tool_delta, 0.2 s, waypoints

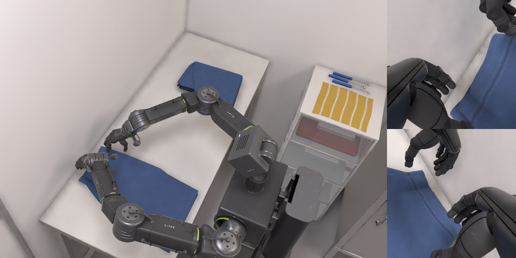R -202 1348 976, 0 100 -1, -100 0 -2, 50, tips 13 8 105, 18 70 105, 3 70 105, -11 72 102, -23 73 91. L -301 1374 885, 0 100 0, 70 0 -71, 49, tips 12 -9 104, 18 -71 105, 3 -70 105, -11 -71 103, -23 -73 92. Base. Camera 2268, 7 77 63, 100 -9 0

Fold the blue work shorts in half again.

R485531522499499505501t500499500i500500500m500501500r500501500l500500500 L501496512500500498501t500500500i500500500m500500500r500500500l500500500 B500500500
